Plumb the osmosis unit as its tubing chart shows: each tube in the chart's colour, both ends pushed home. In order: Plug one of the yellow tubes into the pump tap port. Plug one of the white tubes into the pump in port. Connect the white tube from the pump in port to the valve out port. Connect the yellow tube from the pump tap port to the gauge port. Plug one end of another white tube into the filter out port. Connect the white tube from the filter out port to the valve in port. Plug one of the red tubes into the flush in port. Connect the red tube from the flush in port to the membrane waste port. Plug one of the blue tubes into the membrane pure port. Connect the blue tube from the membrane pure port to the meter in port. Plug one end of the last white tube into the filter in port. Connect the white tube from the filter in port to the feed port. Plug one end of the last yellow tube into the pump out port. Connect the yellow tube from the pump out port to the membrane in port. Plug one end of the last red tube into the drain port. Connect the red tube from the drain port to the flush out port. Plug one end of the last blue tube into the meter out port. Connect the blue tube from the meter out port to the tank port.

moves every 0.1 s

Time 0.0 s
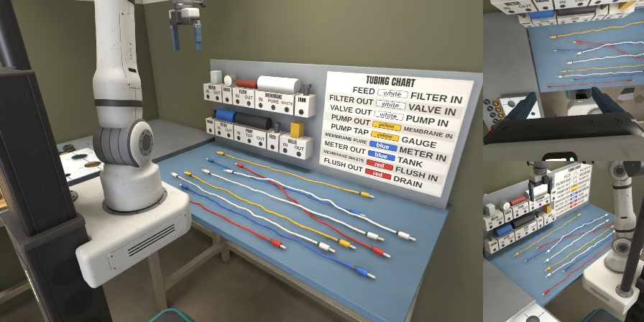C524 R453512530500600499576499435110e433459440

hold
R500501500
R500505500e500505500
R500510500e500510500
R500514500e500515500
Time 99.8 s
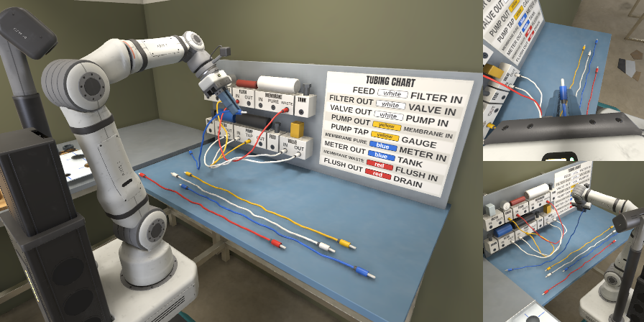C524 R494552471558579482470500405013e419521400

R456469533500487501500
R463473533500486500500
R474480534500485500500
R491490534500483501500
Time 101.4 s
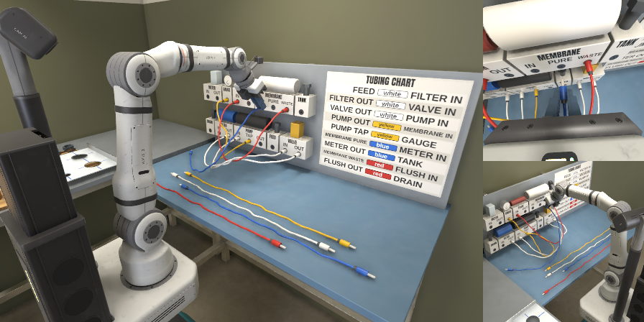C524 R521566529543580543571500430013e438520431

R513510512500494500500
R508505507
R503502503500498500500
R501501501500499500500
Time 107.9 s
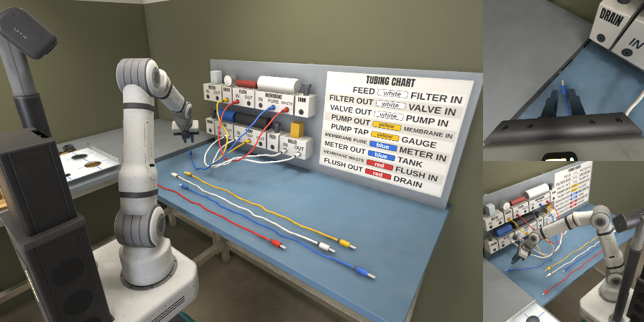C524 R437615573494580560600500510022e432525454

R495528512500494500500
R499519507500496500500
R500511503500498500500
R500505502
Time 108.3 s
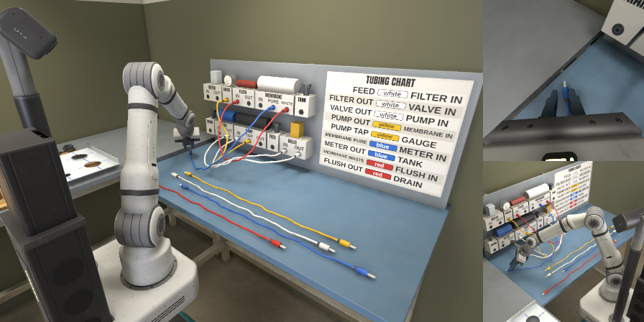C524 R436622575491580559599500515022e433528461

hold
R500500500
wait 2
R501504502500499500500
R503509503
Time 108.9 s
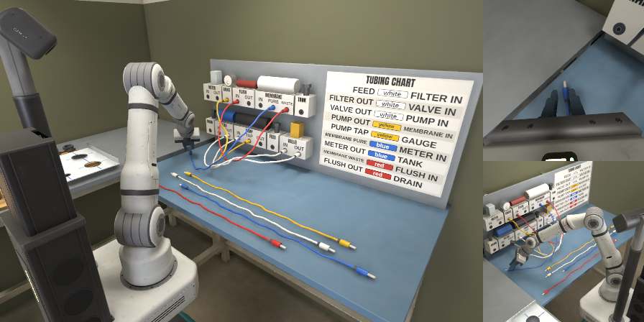C524 R436623576491580559599500515022e433528462

R503513503
R502514502
R501512501
R500508500
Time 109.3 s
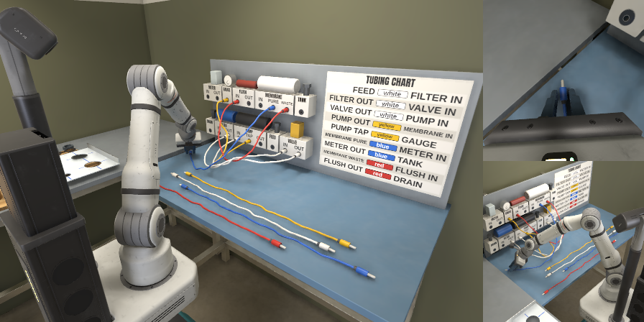C524 R437629577491580559599500516022e434530466

R500504499
hold
R500500500
hold
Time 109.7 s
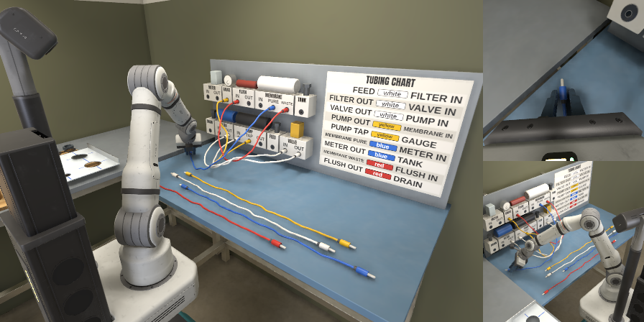C524 R437630577491580559599500516022e434530466

R500500500500499500478
hold
hold
hold
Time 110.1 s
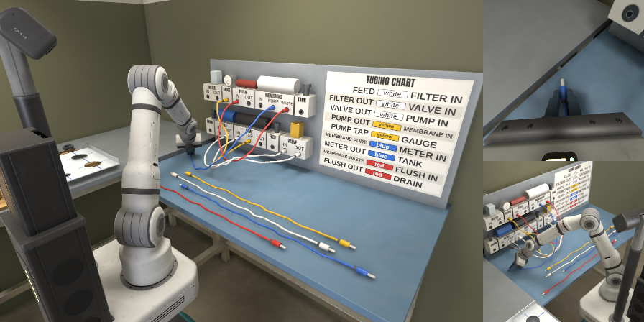C524 R437630577490580559599500516013e434530466

hold
hold
R500498499501501500500
R501490498501502500500
R502479497500503500500
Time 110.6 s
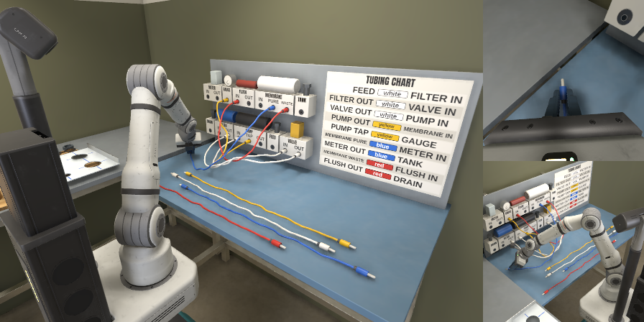C524 R437627576491579560599500514013e434530465

R505469499500506500500
R509463503500510500500
R512455509500514500500
R514449512500517500500
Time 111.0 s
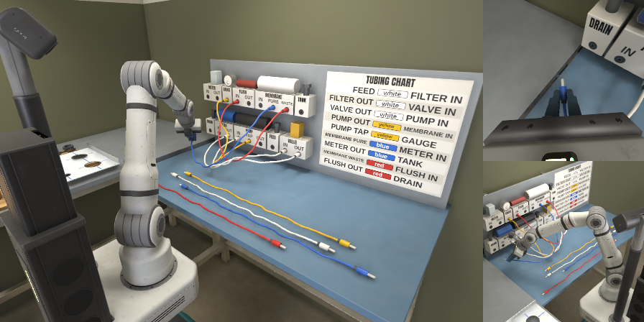C524 R442610579502580560600500498013e432527459

R515444514500520501500
R514442514500522501500
R511440514500522500500
R508440514500522500500
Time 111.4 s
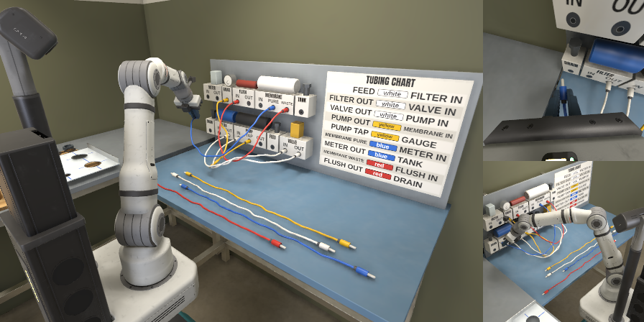C524 R447584584520580557594500466013e431526458

R506447515500521500500
R506457516500520500500
R507471517500517500500
R509484517500513500500
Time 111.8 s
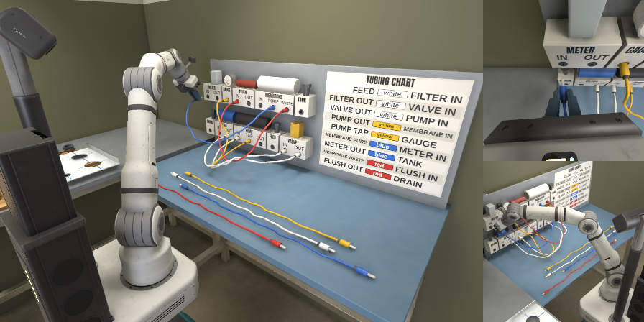C524 R450567591535580549581500441013e429532469

R509496515500509500500
R508503511501506500500
R505504507501504499500
R503502503
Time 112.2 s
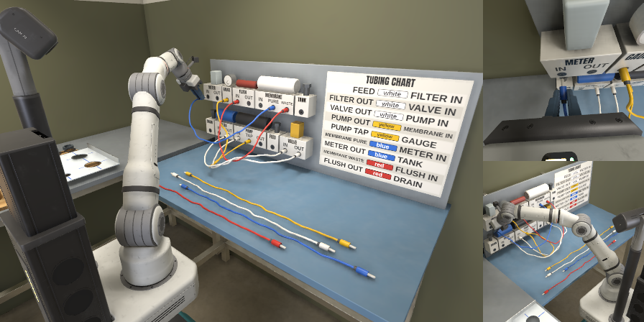C524 R453568595540579546576500435013e429536477

hold
hold
R500500500
hold
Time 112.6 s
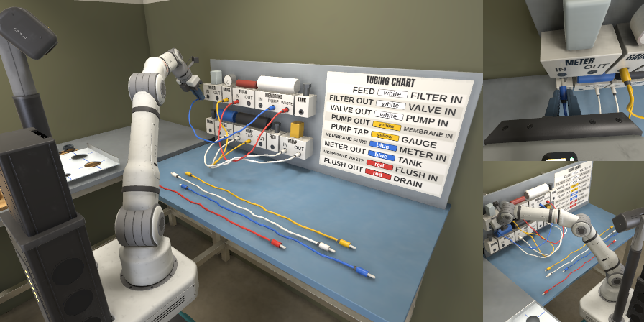C524 R453568596540579546576500435013e429537477

hold
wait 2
R501500501499500501500
R502500502498500502500
R502500503498500502500
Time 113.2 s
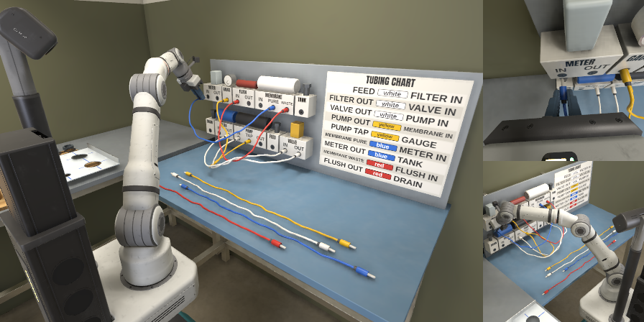C524 R454568596538581545576500435013e429538478

R502499503498500502500
R503499503
R504500504
R504499504
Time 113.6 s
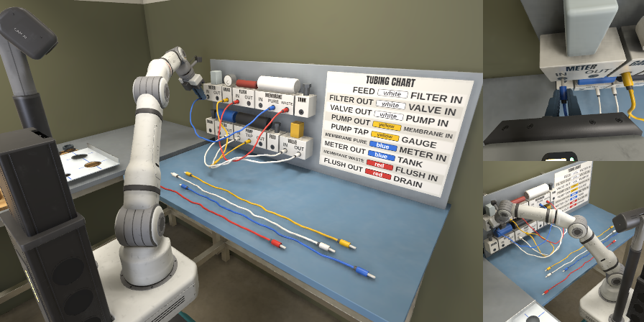C524 R455568598537582544576500435013e430540482

R504500504
R504500504
R504500505
R505500505
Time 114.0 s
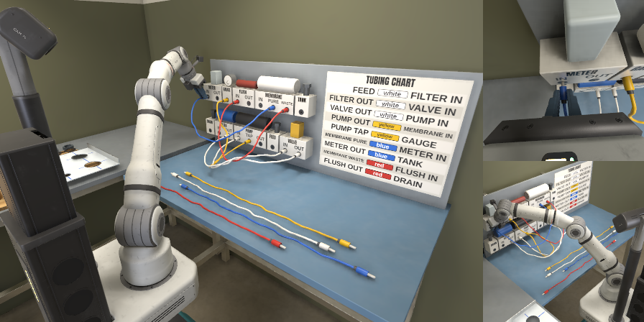C524 R456568599537582543576500435013e431542484

R504500505
R505500506
R506501507
R507501508
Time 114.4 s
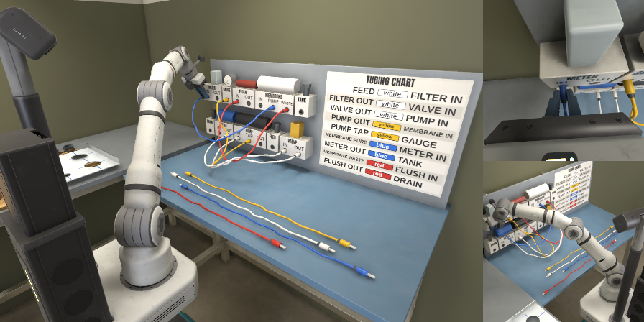C524 R457568600537583543576500435013e431544486

R507501507
R501501501500500500500
hold
hold
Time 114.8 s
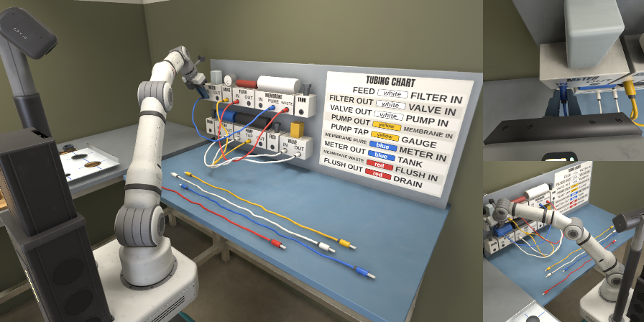C524 R458568601536583543576500435013e432544486

hold
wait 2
R501500501501500499500
R500500500
hold
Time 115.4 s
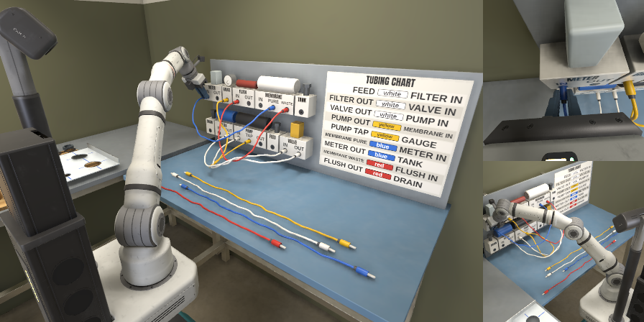C524 R458568601537582543576500435013e431543486

R500500500
hold
hold
R500500500500500500515
R500500500500500500509
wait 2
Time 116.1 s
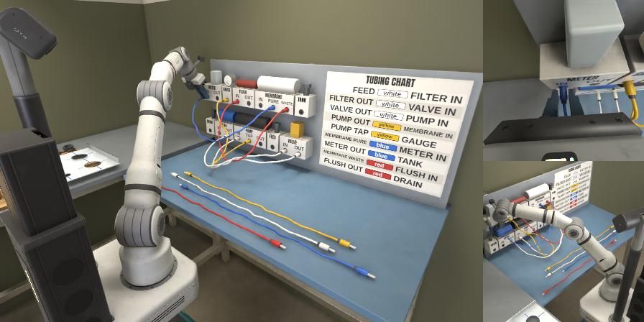C524 R458568601537582543576500435023e431543486

hold
hold
R498497497500499500500
R495492493
R495489489500497500500
